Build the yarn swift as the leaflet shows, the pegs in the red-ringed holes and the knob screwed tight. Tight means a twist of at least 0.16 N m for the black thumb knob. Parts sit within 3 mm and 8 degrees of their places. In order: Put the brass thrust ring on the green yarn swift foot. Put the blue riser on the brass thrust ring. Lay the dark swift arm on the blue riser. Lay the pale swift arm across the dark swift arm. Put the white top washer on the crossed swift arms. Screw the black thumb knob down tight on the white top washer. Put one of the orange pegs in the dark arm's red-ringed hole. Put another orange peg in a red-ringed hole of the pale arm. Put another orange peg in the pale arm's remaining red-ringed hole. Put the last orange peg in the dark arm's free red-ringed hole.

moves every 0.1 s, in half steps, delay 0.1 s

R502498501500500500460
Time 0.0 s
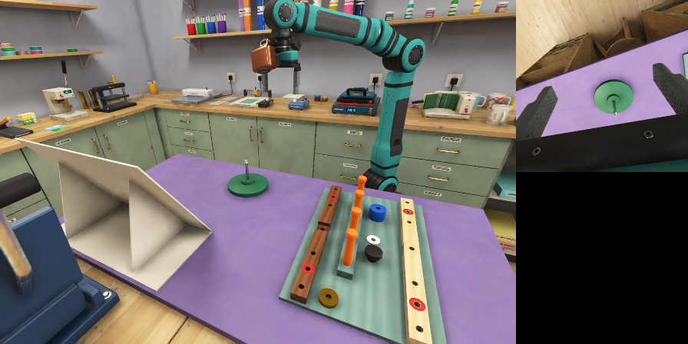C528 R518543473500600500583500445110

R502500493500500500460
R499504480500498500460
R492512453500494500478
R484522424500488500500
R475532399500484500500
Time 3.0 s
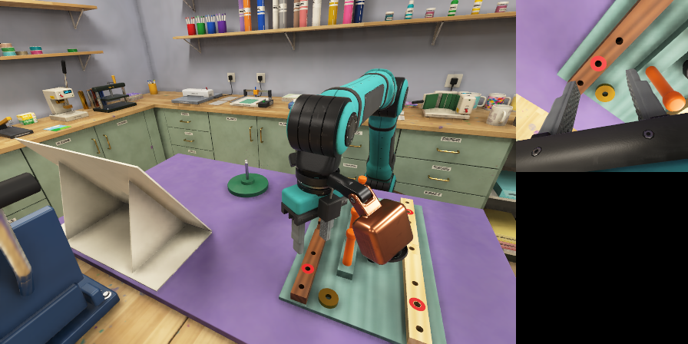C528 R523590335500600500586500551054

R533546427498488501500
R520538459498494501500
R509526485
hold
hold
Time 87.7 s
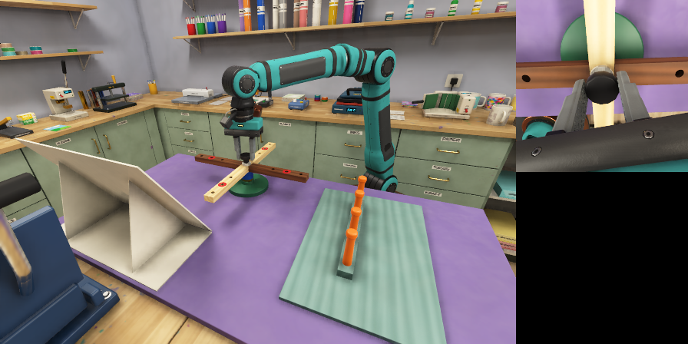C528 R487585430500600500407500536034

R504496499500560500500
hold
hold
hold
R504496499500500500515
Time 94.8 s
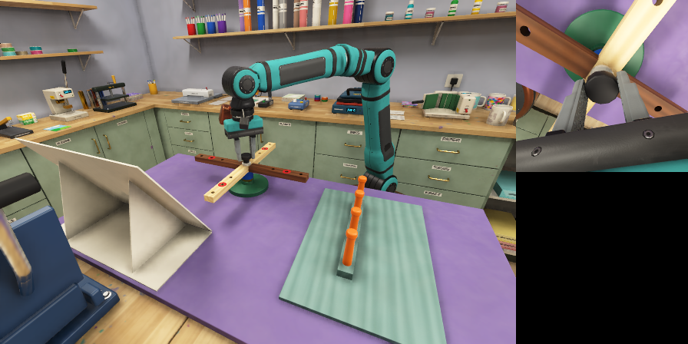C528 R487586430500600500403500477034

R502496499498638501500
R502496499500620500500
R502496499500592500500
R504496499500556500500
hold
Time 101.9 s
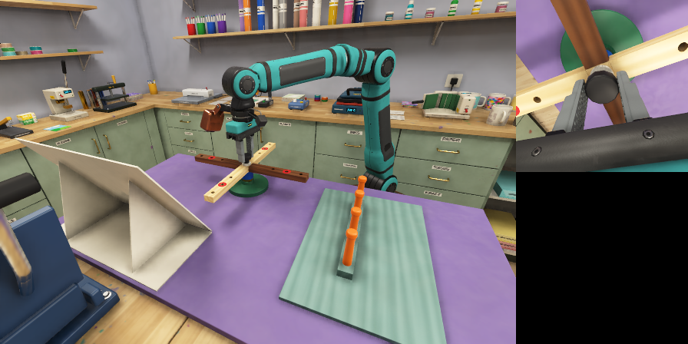C528 R487586430500600500434500425034

R503498497498644501500
R503498497498644501500
R504498499500644500500
R504498499500636500500
R504498499500618500500
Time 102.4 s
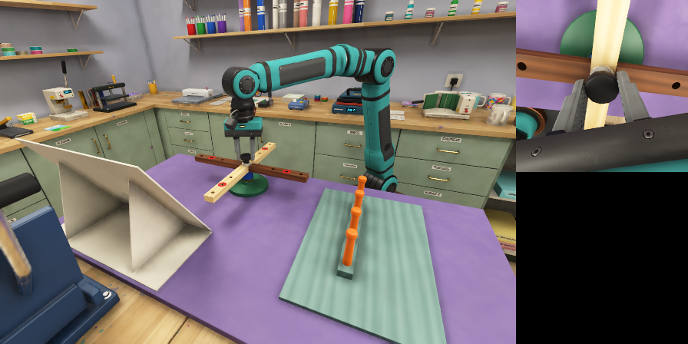C528 R487586430500600500402500520034

R504498499500590500500
R504498499500554500500
hold
hold
hold
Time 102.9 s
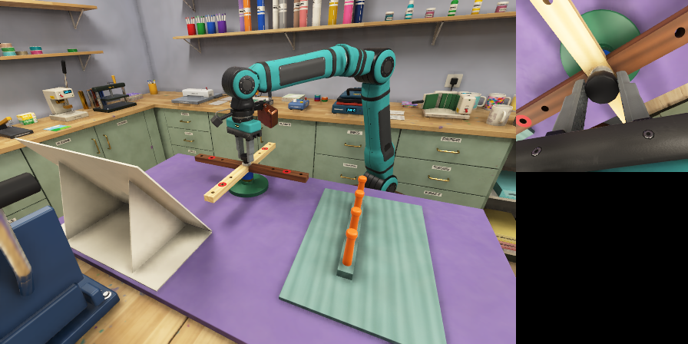C528 R487586430500600500431500572034

R504498499500502500514
R504498499500500500512
hold
hold
hold
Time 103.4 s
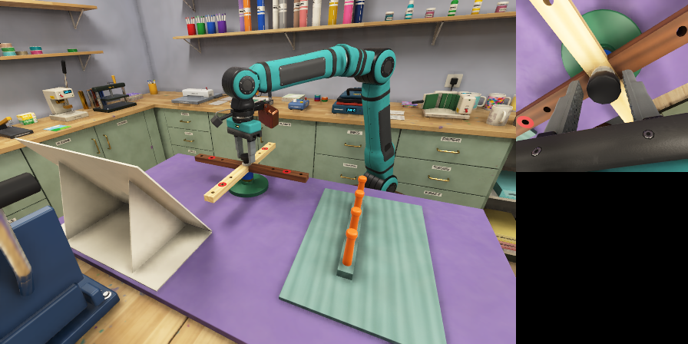C528 R487586429500600500431500573046

R502496499500478500500
R502496499498450501500
R502496499498414501500
R504496501499386502500
R504496501501366502500
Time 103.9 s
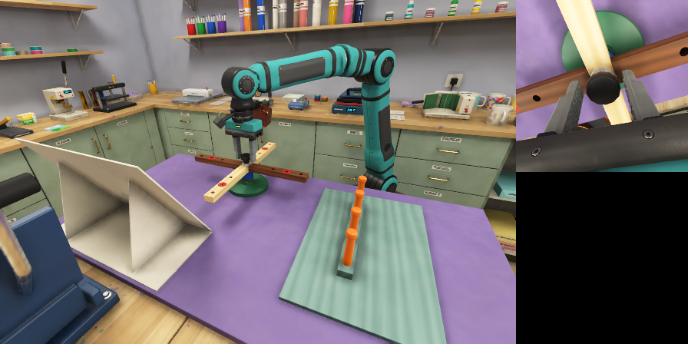C528 R487586430501600499412501548046

R504498501501358502500
R504498499500358500500
R504498501500358500500
R504496501500358500500
R504496501499358502500
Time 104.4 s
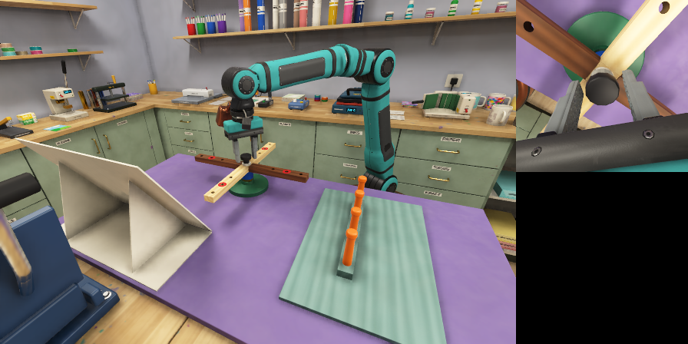C528 R487586429501600500414501450046

R504496501499358502500
R502498501498358501500
R503496503498358501500
R502498501498358501500
R503496503498358501500
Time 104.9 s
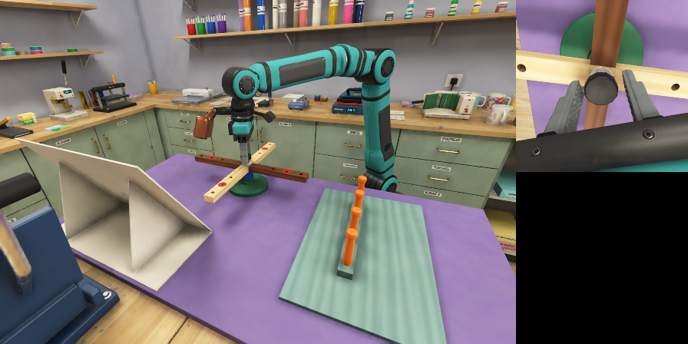C528 R487586430501600500500500400046

R502496501500356500500
R502496501500356500500
R502498501498358501500
R502498501498358501500
R501496502498358501500
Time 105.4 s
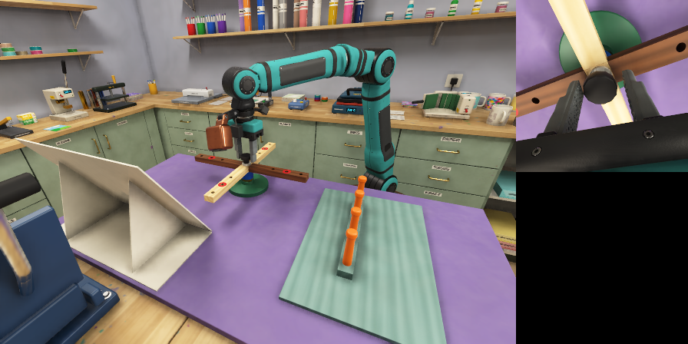C528 R487586430500600500587500450046

R501496502500358500500
R500496500500358500500
R502498501500358500500
R502498499500358500500
R502498499500358500500
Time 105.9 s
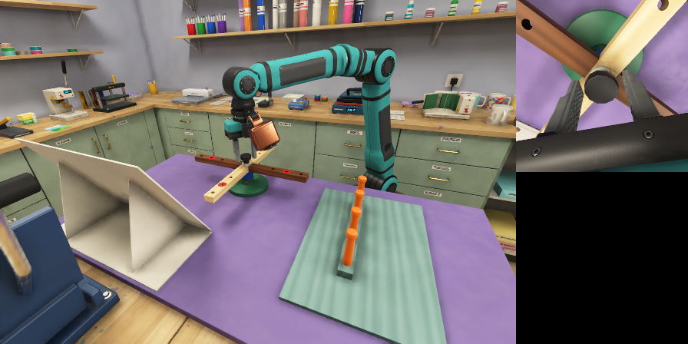C528 R487586430500600500587500550046

R502496499500358500500
R502496499500358500500
R502496499500370500500
R502496499500388500500
R502498499502422499500
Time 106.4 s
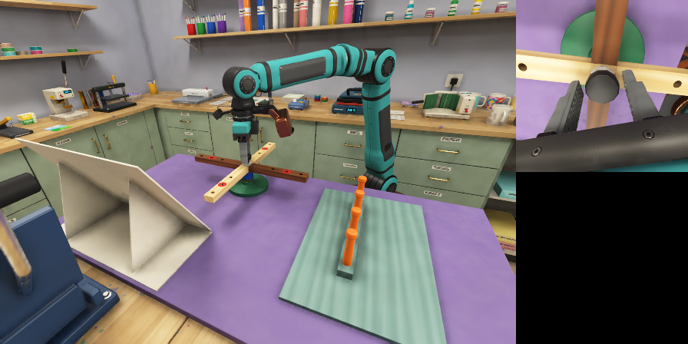C528 R487586430500600499503501600046

R502498499502458499477
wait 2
R504496499500500500500
hold
R504496499500516500500
R504496499500540500500
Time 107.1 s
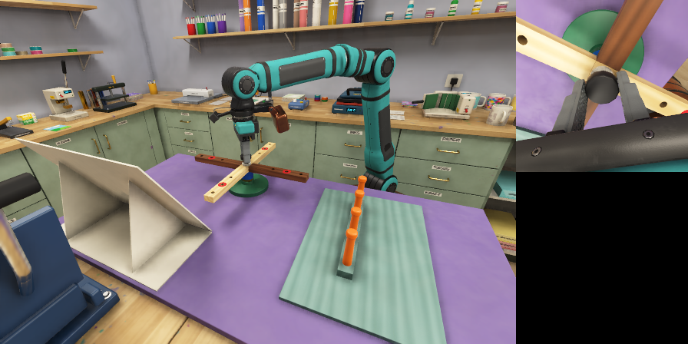C528 R487586430500600500477500597034

R504496499500574500500
R504498501500604500500
R504498501500626500500
R504498501500636500500
R504498501500638500500
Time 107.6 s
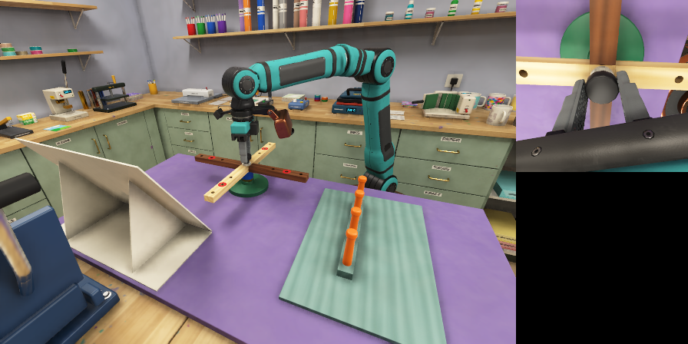C528 R487586430500600500529500596034

R506498500500638500500
R506498500500638500500
R506498500500638500500
R506498500500638500500
R506498500500636500500
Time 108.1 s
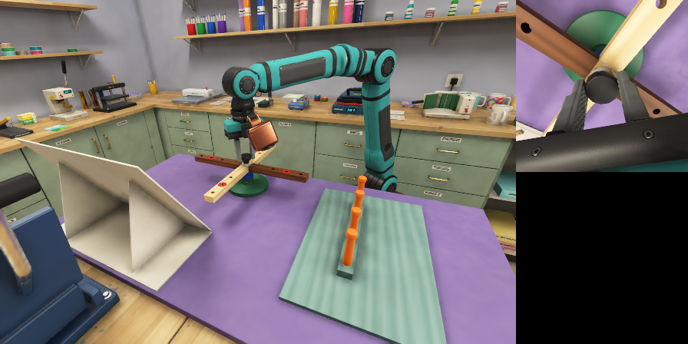C528 R487586430500600500596500528034

R506498498500636500500
R506498498500638500500
R506498498500628500500
R508498500500610500500
R508498500500578500500
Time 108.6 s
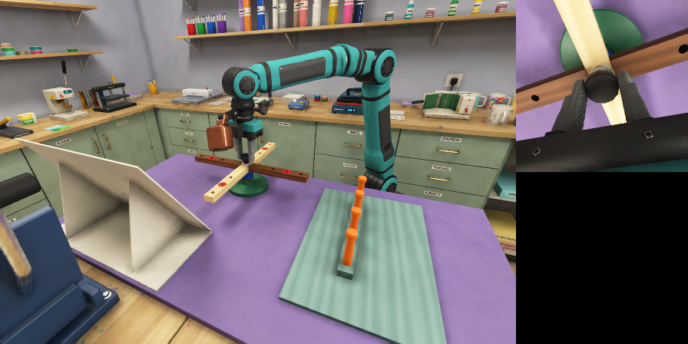C528 R487586430500600500578500437035

hold
R506498498499520498500
hold
hold
R506498498498506501515
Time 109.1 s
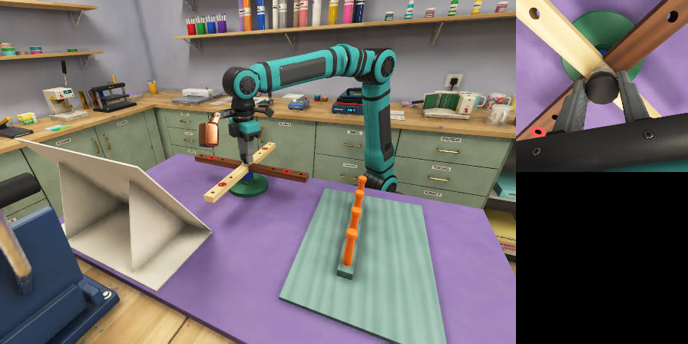C528 R487586430500600501554501416034

hold
hold
R502496501
hold
R502488501
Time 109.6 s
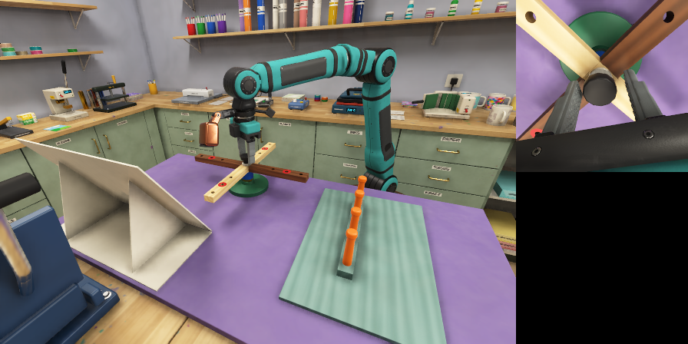C528 R488586430500600500552500414049

R502476499
R508462498
R515452494500498500500
R539454483500496500500
R568458468500494500500
